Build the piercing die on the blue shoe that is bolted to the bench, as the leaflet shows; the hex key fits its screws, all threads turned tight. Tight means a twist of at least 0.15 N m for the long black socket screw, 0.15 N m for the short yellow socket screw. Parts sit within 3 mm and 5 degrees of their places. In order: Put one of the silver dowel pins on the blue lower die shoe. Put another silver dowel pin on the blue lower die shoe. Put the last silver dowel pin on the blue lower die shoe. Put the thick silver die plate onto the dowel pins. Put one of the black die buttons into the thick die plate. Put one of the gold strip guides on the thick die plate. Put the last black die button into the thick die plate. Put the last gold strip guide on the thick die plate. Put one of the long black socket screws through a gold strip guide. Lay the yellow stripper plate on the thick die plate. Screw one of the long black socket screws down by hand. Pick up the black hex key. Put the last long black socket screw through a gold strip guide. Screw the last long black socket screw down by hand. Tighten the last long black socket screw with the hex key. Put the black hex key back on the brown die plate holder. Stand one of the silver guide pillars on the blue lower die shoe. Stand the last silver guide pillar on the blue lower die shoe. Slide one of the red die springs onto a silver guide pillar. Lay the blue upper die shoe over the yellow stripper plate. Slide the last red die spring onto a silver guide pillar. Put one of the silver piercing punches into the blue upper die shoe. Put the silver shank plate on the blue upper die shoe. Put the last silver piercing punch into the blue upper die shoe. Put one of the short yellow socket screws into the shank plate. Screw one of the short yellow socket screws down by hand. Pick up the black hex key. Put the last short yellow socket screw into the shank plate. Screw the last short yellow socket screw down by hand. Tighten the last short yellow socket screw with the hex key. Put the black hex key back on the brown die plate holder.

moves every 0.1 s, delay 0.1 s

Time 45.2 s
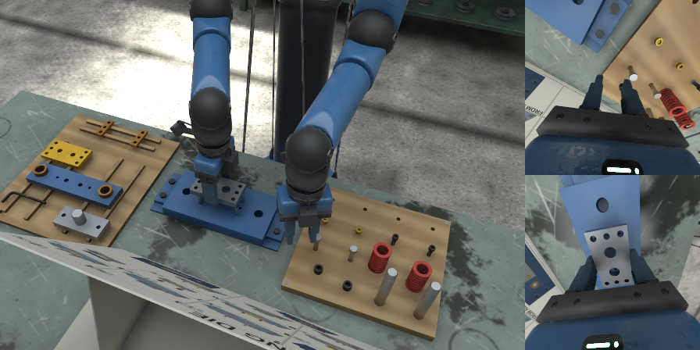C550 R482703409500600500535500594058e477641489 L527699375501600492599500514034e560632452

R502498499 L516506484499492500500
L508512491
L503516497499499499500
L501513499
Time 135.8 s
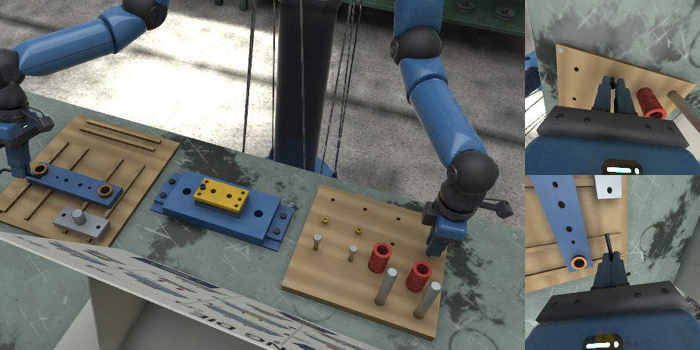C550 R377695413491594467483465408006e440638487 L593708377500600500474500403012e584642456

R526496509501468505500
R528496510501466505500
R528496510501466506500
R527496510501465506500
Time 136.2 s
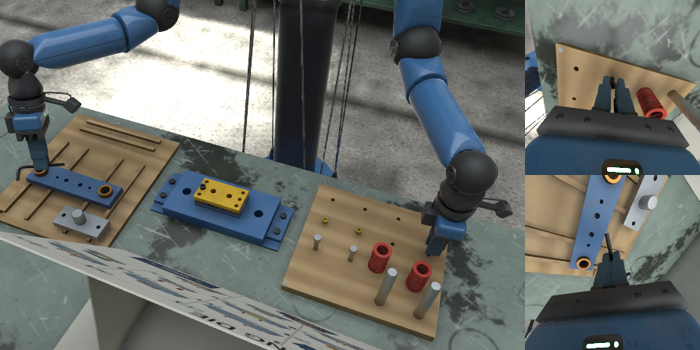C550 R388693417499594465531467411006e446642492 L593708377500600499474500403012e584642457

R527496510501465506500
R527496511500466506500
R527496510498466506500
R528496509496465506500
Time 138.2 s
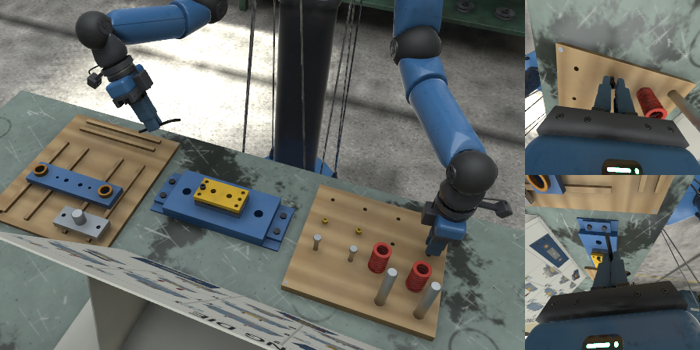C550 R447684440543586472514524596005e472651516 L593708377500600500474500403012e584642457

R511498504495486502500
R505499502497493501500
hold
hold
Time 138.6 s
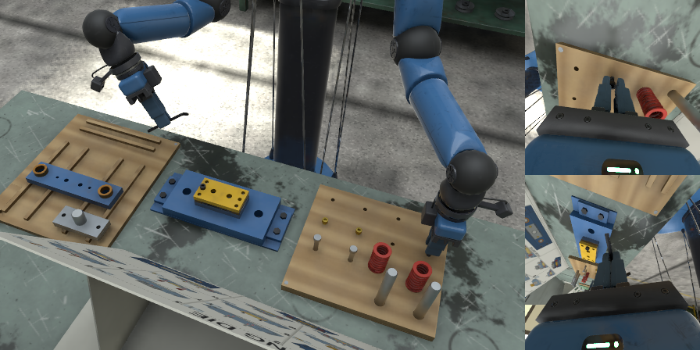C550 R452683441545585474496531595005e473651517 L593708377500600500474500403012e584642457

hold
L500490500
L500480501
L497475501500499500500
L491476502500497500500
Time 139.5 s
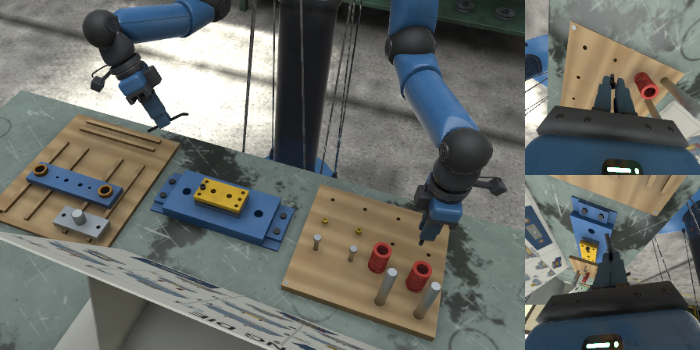C550 R452683441545585474496531595005e473651517 L586697379501600499489499401012e582643459

L453496514500473501500
L452496514500472501500
L452495513500472501500
L452496513501473501500
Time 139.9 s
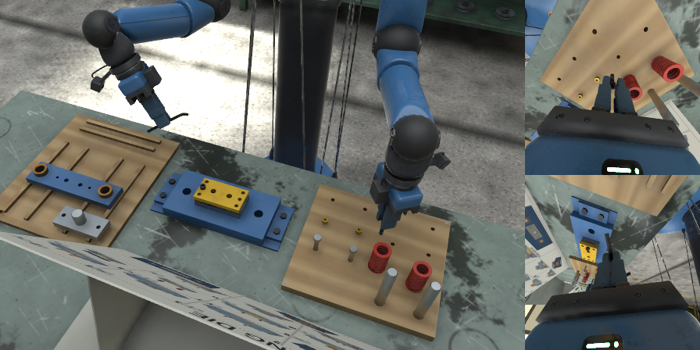C550 R451683441545585474496531595005e473651517 L565695385500600499529499404012e576645464

L452496513501473500500
L452496514500472500500
L452496514500472501500
L452496514500472501500
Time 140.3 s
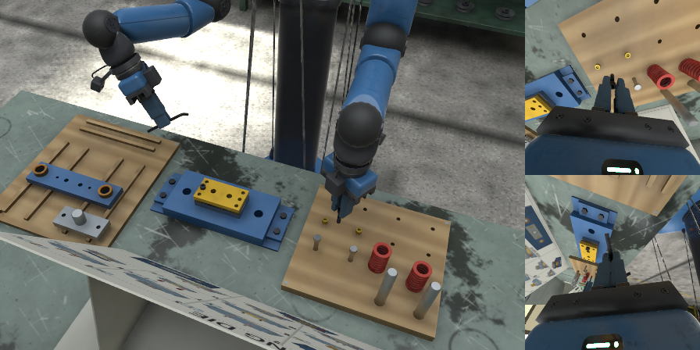C550 R452683441545585474496531595005e473651517 L543693391501600500566499425012e569645466

L452496513500473501500
L452496513500473501500
L452495513500472501500
L453496513500472501500
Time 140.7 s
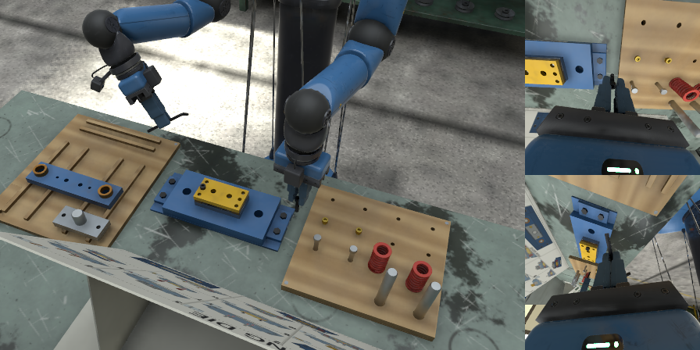C550 R452683441545585474496531595005e473651517 L522692397501600499591499458012e562644465

L456498512500474501500
L460499511500476500500
L467501510500480500500
L475502507500485501500
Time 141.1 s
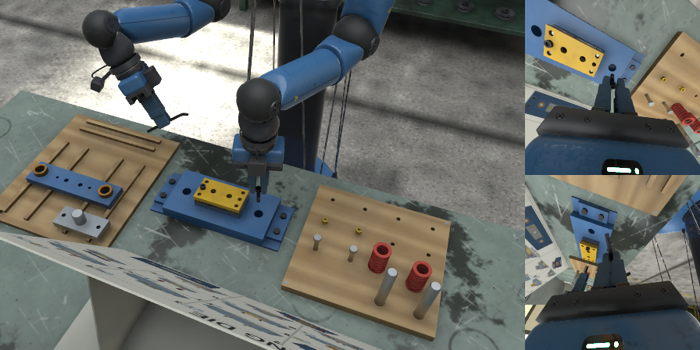C550 R451683441545585474496531595005e473651517 L502691402501600499600499497012e553640463

L485501504500490501500
L492500502500495501500
L496500501500498500500
L499500501500499500500
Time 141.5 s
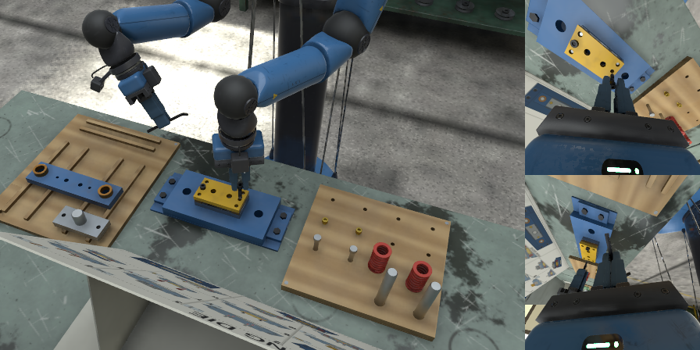C550 R451683441545585474496531595005e473651517 L494692404500600499599500514012e549639463

hold
hold
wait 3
L500500501
L500501502
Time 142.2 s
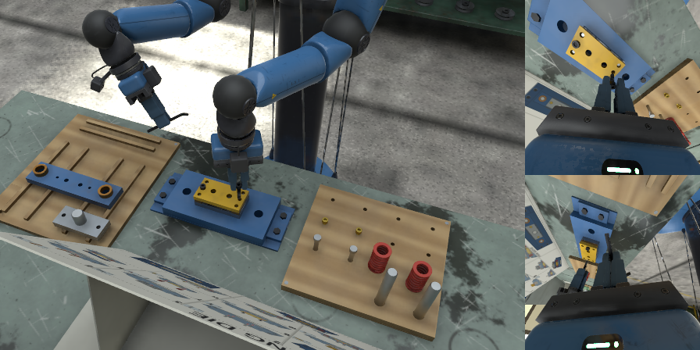C550 R451683441545585474496531595005e473651517 L494692404500600499599500515012e548639463

L501502503
L501502502
L500503501
L500504500
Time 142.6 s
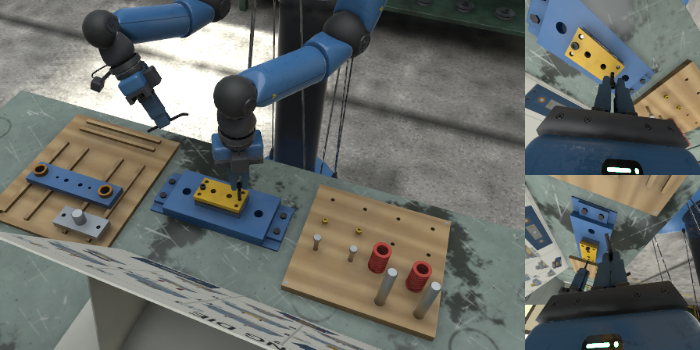C550 R451683441545585474496531595005e473651517 L494692405500600499599500515012e549639463

L500504500
L500504500
L500505500
L500505500
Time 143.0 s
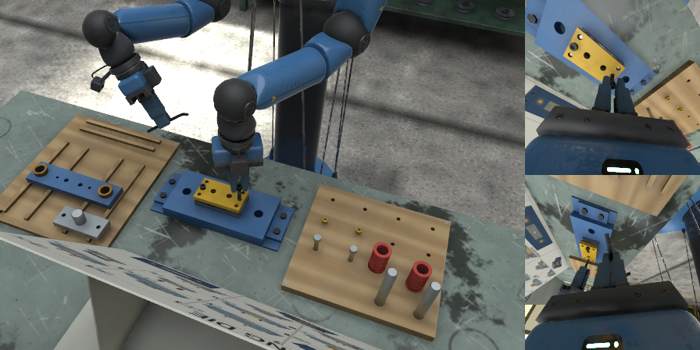C550 R451683441545585474496531595005e473651517 L494694405500600499599500515012e549639463

L501505501
L501504501
L500504500
L500505500
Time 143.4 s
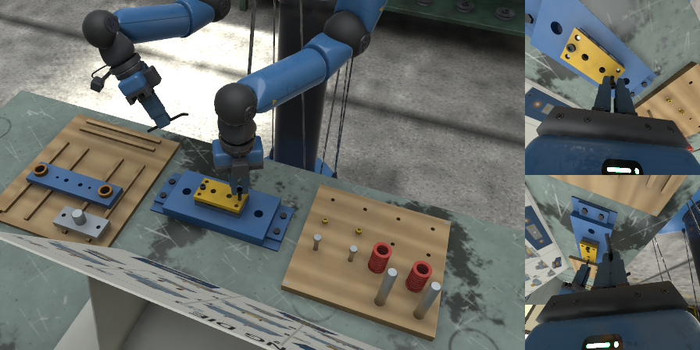C550 R451683441545585474496531595005e473651517 L494697405500600499599500515012e549639463

L500505500
L500505500
L500504500
L500504500
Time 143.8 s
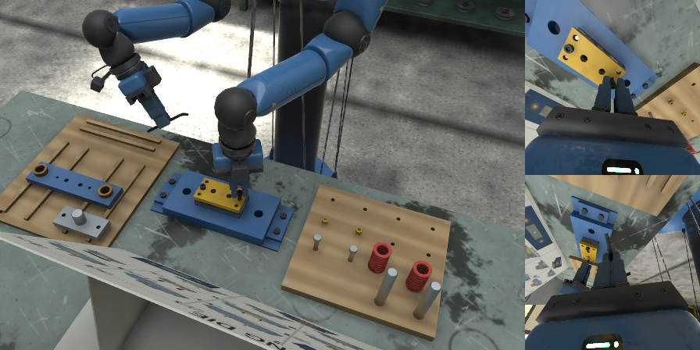C550 R451683441545585474496531595005e473651517 L494699405500600500599500515012e549639463

L500505500
L500505500
L500504500
L500504500
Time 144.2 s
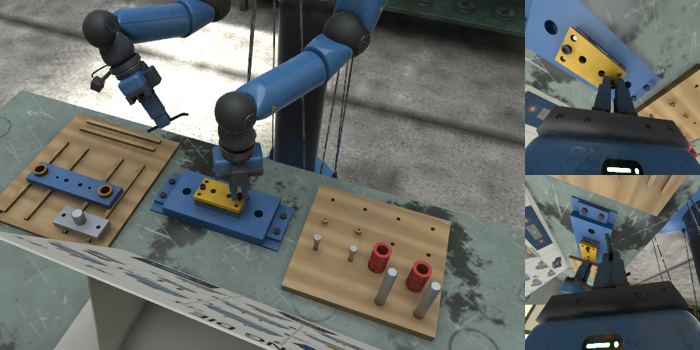C550 R451683441545585474496531595005e473651517 L494701405500600499599500515012e549639463

L500504501
hold
R500500500
hold
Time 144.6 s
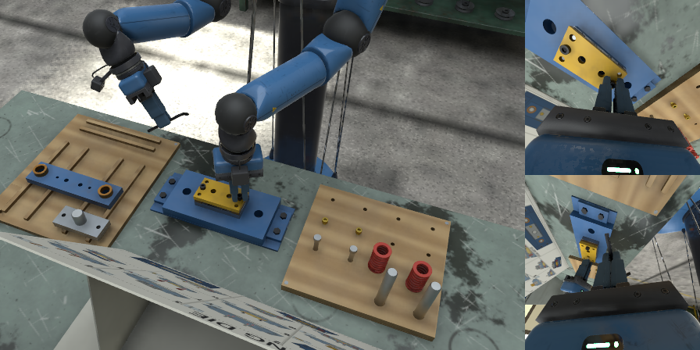C550 R452683441545585474496531595005e473651517 L494702405500600499599500515010e549639463

hold
L500502501501508500500
L500500501501518500500
L500500501500532500500
L500500501500546500500
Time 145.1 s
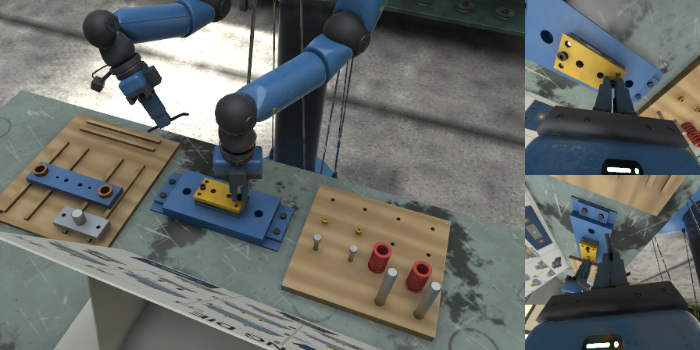C550 R452683441545585474496531595005e473651518 L494702405500600500600500495010e549639463

L500500501500552500500
L500500501500553500500
L500500501500553499500
L500500501500553499500
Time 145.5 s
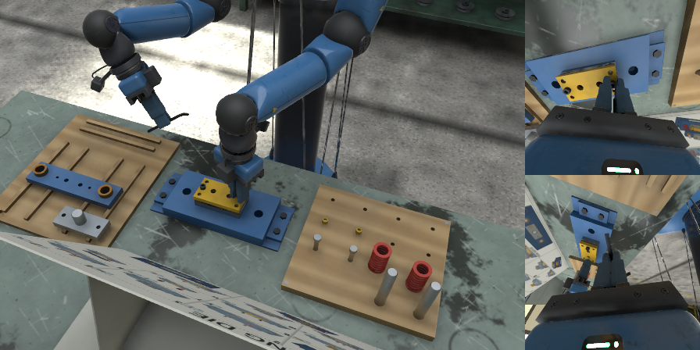C550 R452683441545585474496531595005e473651517 L494702405500600500567500425010e549639463

L500500501500553500500
L499500501500553500500
L499500501500553500500
L499500501500553500500
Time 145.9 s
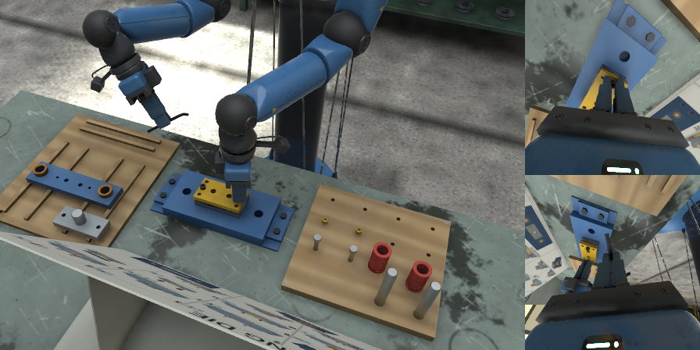C550 R452683441545585474496531595005e473651517 L494702405500600500491500400010e549639463

L500500501500553500500
L500500502500553500500
L500500502500553499500
L500500502500553500500
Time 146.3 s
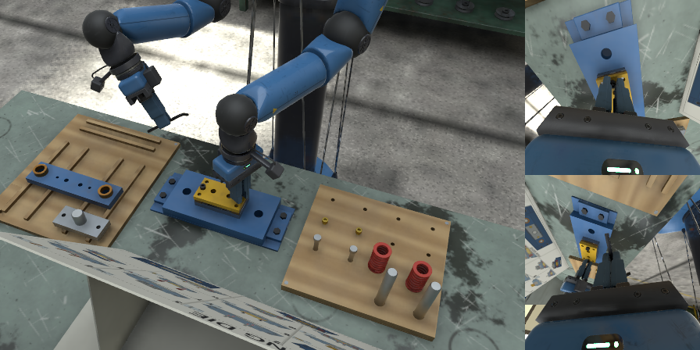C550 R452683441545585474496531595005e473651517 L494702405500600500422500438010e549639463

L500500502500553500500
L500500502500553500500
L500500502500553500500
L500500502500549499500
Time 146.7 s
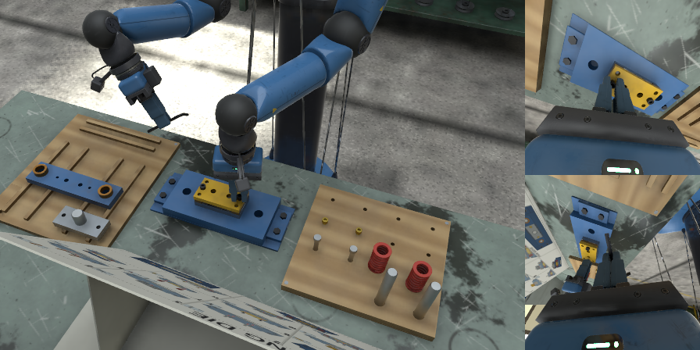C550 R452683441545585474496531595005e473651517 L494702405500600499401500515010e549639463

L500500502500530499500
L500500502500510500500
hold
L500500502501500500500
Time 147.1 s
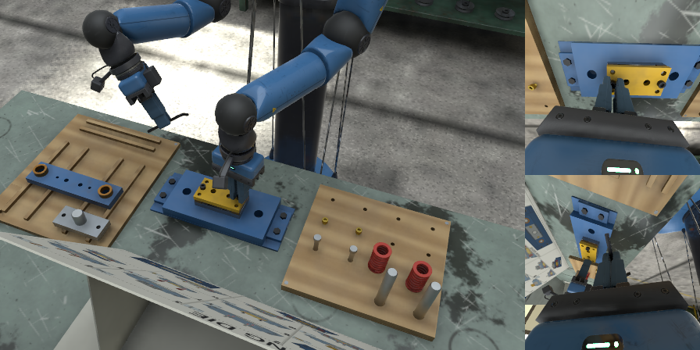C550 R452683441545585474496531595005e473651517 L494702405500600499413501550010e549639463

hold
hold
L500500502500499500510
hold
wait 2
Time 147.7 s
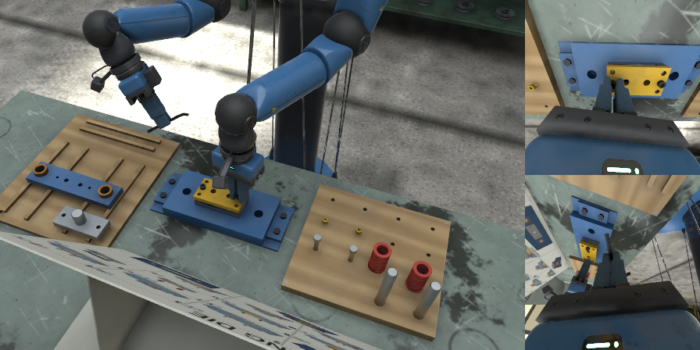C550 R452683441545585474496531595005e473651517 L494702405500600499413500550012e549639463

hold
hold
L500500500500496500500
L500500499500477500500
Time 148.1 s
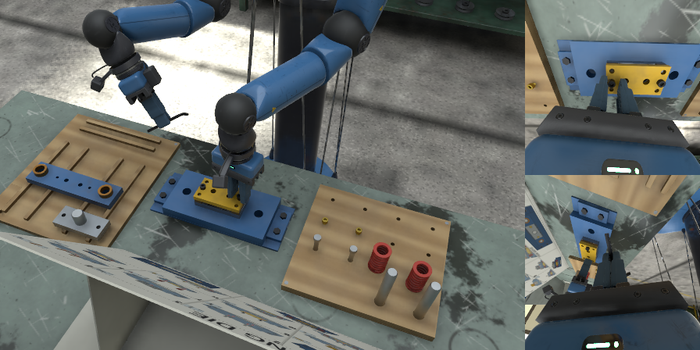C550 R451683441545585474496531595005e473651518 L494702405500600499413500549020e549639463

L500499500500457500500
L501499500500448500500
L501500500500446500500
L500500500500446501500
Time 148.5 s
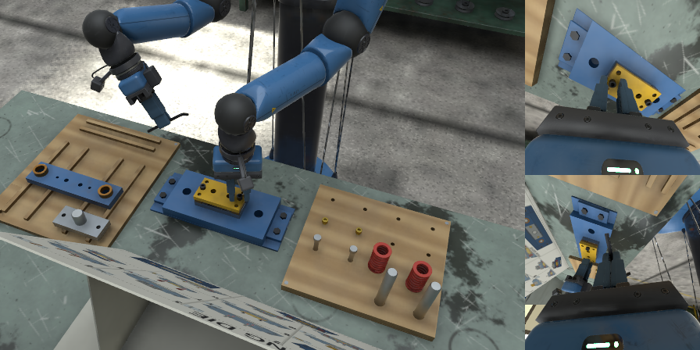C550 R452683441545585474496531595005e473651518 L494702405500600499401500486020e549639463

L500500500500446501500
L500500500500446500500
L500500500500447500500
L500499500500447500500
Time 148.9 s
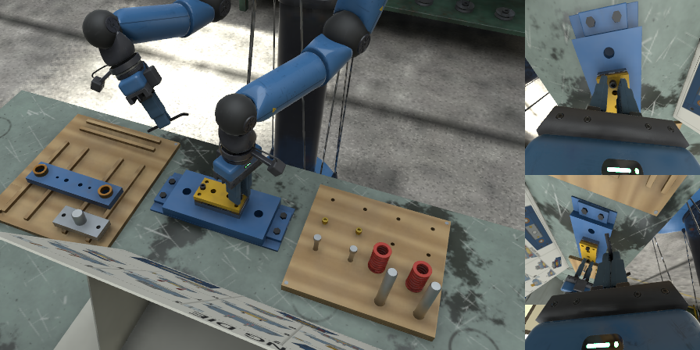C550 R452683441545585474496531595005e473651518 L494702405500600499443500418020e549639463

L500499501500446500500
L500500501500446500500
L500500500500446501500
L500500500500446501500
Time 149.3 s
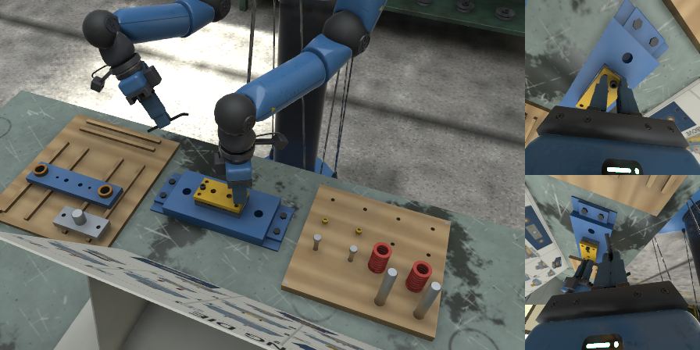C550 R452683441545585474496531595005e473651517 L494702405501600499522499403020e549639463

L501500500500446500500
L500500500501446500500
L500499500500447501500
L500499500500447500500
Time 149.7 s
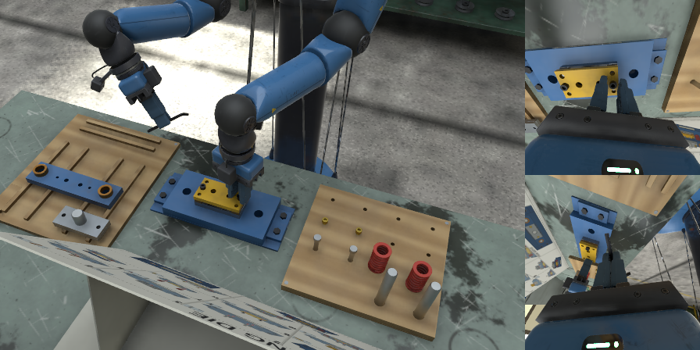C550 R452683441545585474496531595005e473651517 L494702405500600500587500451020e549639463

L500500500500446500500
L500500500500446500500
L500500501500446500500
L500499500500446501500
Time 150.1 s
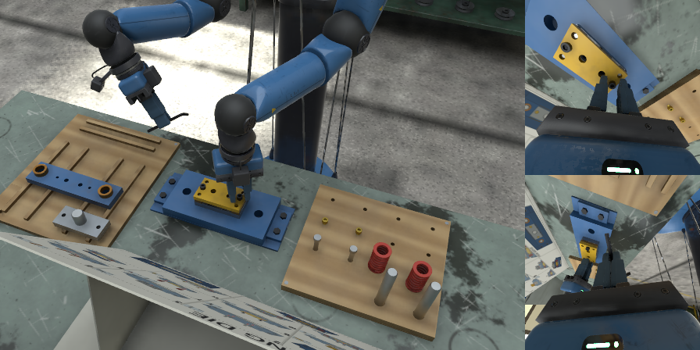C550 R452683441545585474496531595005e473651518 L494702405501600500592499540020e549639463

L500499500500446501500
L500500500500446500500
L500500500500446500500
L500500500500446500500
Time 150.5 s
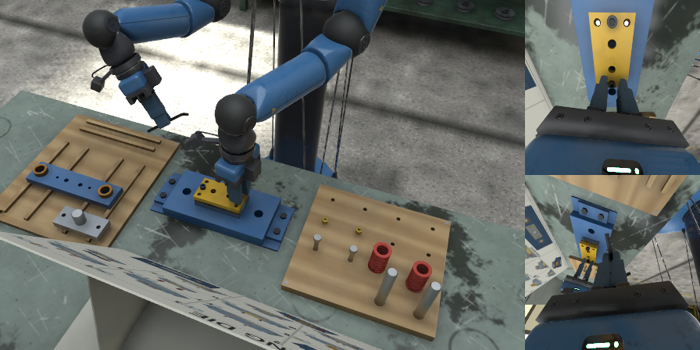C550 R452683441545585474496531595005e473651518 L494702405500600500542500591020e549639463

L501500500500446500500
L500499500500446500500
L500499501500450500500
L500500501500470500500
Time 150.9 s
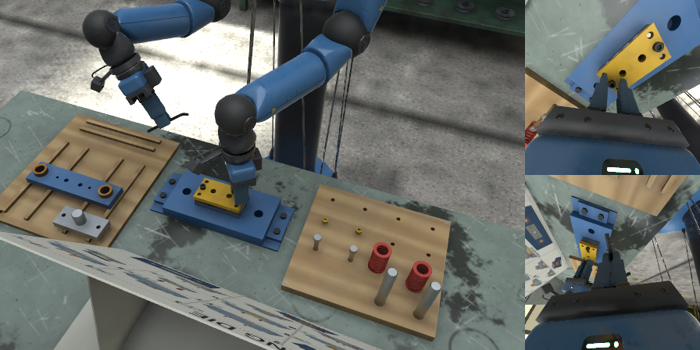C550 R452683441545585474496531595005e473651518 L494702405500600500462500592020e549639463

L500500500500490500500
hold
L500500500500500500479
hold
hold
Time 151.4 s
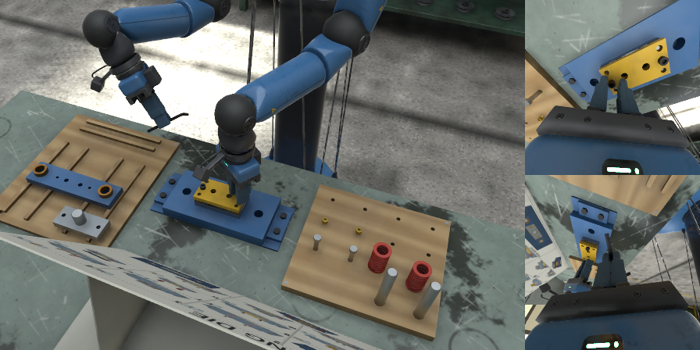C550 R452683441545585474496531595005e473651518 L494702405500600500446500584020e549639463

hold
hold
hold
L500499501500504500500
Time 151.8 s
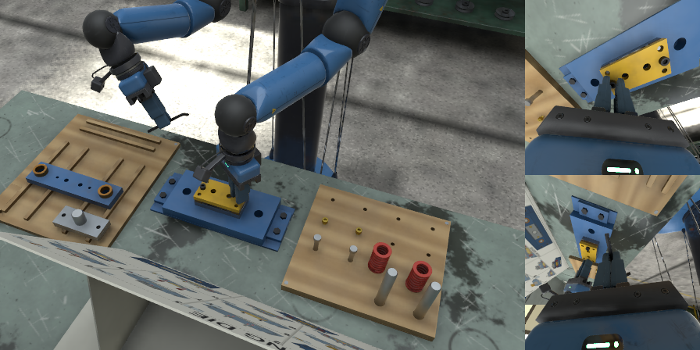C550 R452683441545585474496531595005e473651517 L494702405500600500446500584012e549639463

L500499501500523500500
L500499501500543500500
L500499501500552500500
L500499501500554500500
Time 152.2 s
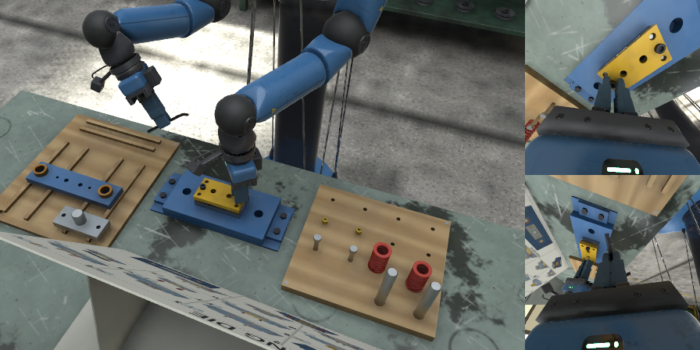C550 R452683441545585474496531595005e473651517 L494702405500600500487500599012e549639463

L500499501500555500500
L500499501500555500500
L500499502500554500500
L500499502500554500500
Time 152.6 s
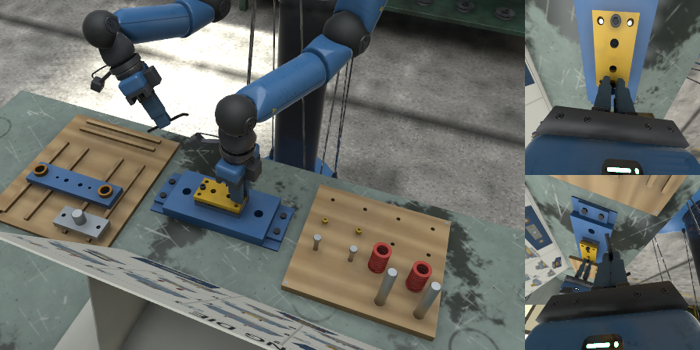C550 R452683441545585474496531595005e473651518 L494703405500600500557500582012e549639463

L500499502500555500500
L500499502500554500500
L500499502500554499500
L500499502500554499500
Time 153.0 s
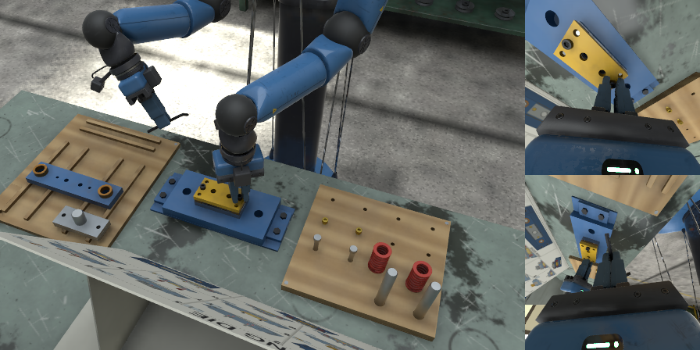C550 R452683441545585474496531595005e473651517 L494703405500600499599500514012e549639463

L500499502501554499500
L500499502501554499500
L500499502500554500500
L500499502500555500500
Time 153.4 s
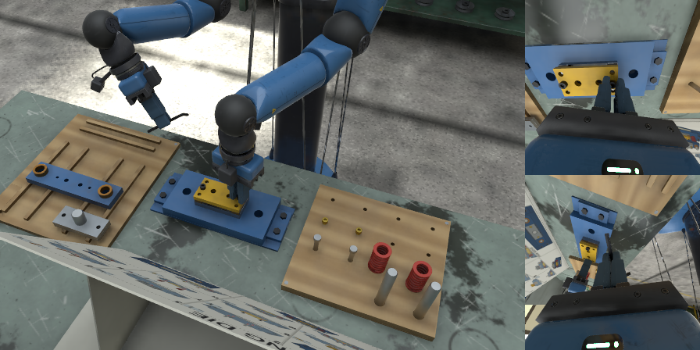C550 R452683441545585474496531595005e473651517 L494703405500600500578499437012e549639463

L500499502500555499500
L500499502500554499500
L500499502500554500500
L500499501500554500500
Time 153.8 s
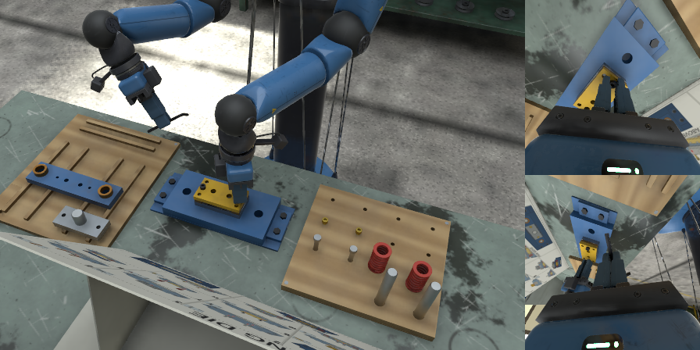C550 R452683441545585474496531595005e473651517 L494703405500600499506499400012e549639463

L500499501500554499500
L500499501500554499500
L500499501500554500500
L500499501501554500500
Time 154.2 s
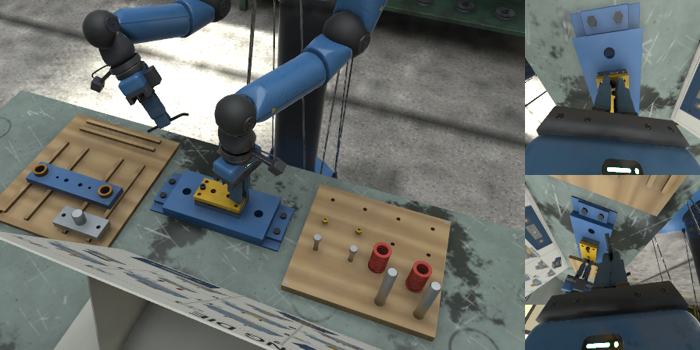C550 R452683441545585474496531595005e473651518 L494703405500600499430500428012e549639463

L500499501501554500500
L500499501500554500500
L500499501500554500500
L500499501500550500500
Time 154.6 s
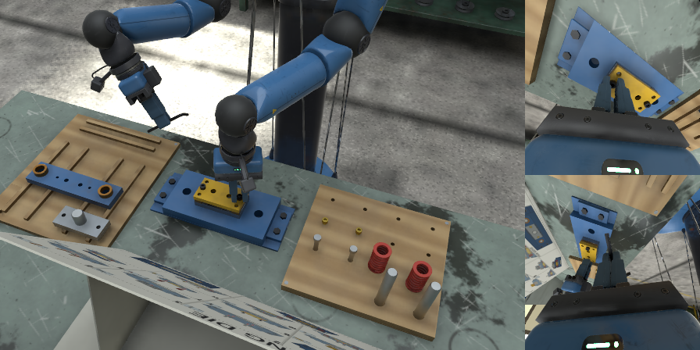C550 R452683441545585474496531595005e473651518 L494703405500600500400500504012e549639463

L500499501500531500500
hold
hold
hold
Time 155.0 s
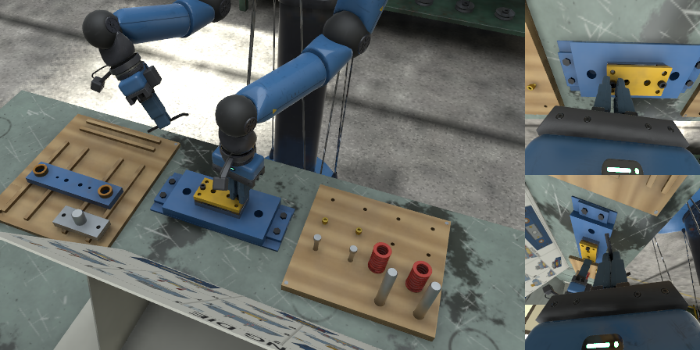C550 R452683441545585474496531595005e473651518 L494703405500600500413500550012e549639463

L500499501500500500510
L500499501500500500508
hold
hold
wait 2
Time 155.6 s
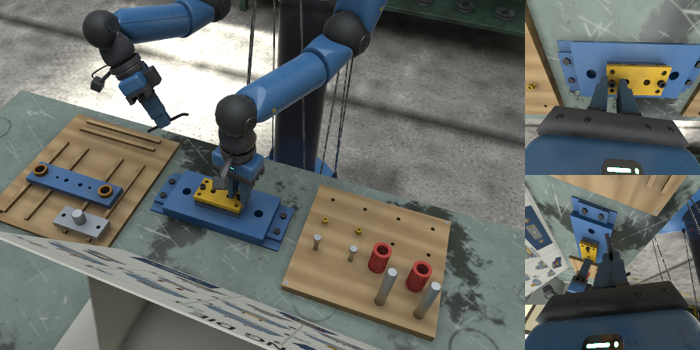C550 R452683441545585474496531595005e473651518 L494703405500600500413500550020e549639463

L500500500500488500500
L500500500500466500500
L500500500500451500500
L500500500500446500500
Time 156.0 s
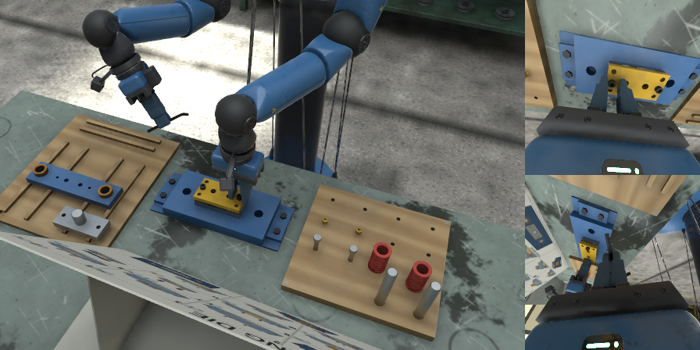C550 R452683441545585474496531595005e473651518 L494703405500600500404500527020e549639463

L500500500500446500500
L500499500500447500500
L500499500500446500500
L500500500500446500500
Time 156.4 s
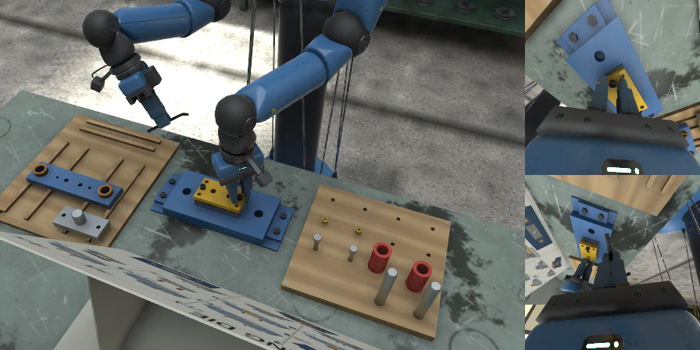C550 R452683441545585474496531595005e473651518 L494703405500600500415500448020e549639463

L500500500500446500500
L500499500500446500500
L501499500500446500500
L501500500500446500500
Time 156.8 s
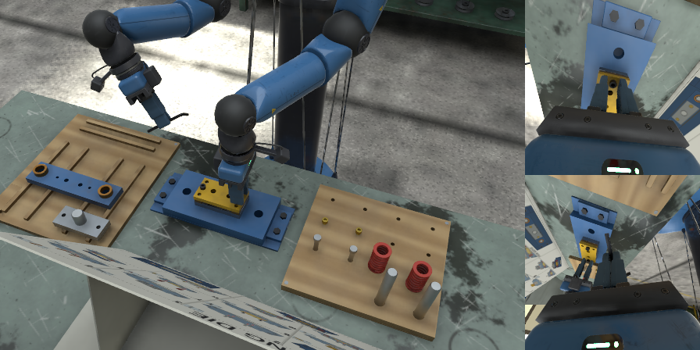C550 R452683441545585474496531595005e473651517 L494703405500600500481500402020e549639463

L500500501500446500500
L500500501500446500500
L500500500500447501500
L500500500500447501500
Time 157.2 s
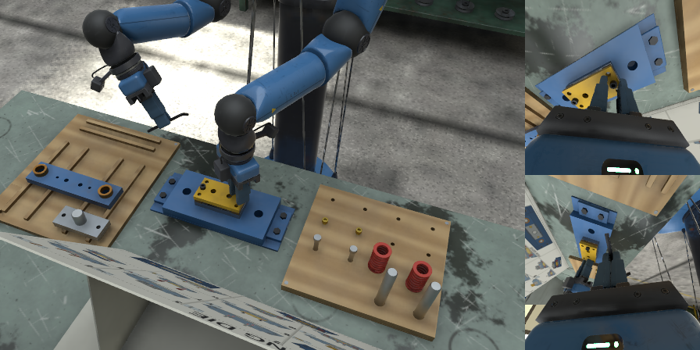C550 R452683441545585474496531595005e473651517 L494703405501600500560500420020e549639463

L500499500500446500500
L500499500500446500500
L500500500500446500500
L500500500500446500500
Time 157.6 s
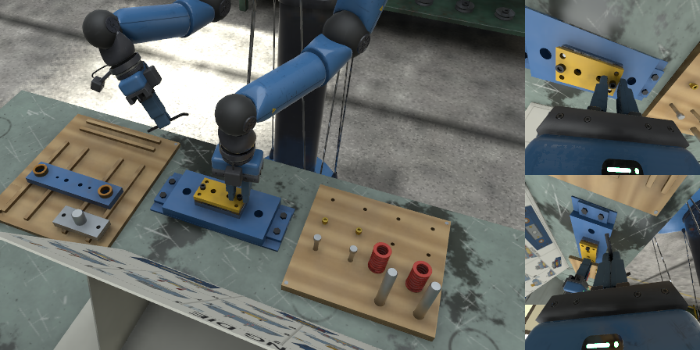C550 R452683441545585474496531595005e473651518 L494702405500600500599500490020e549639463

L500500500500446500500
L500500501500446500500
L500499500500446501500
L500499500500447501500
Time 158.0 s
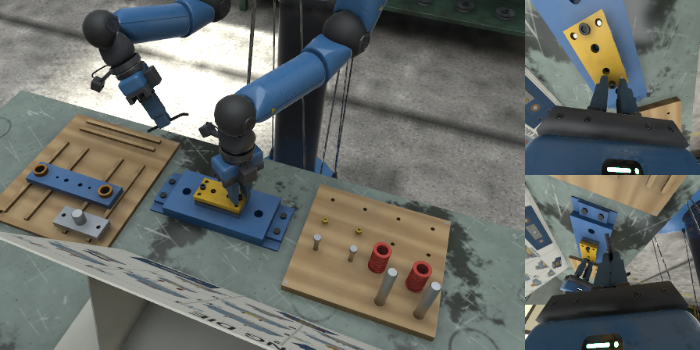C550 R452683441545585474496531595005e473651518 L494703405501600500575500567020e548639463

L501500500500447500500
L501500501500446500500
L500500500500446500500
L500500500500446500500
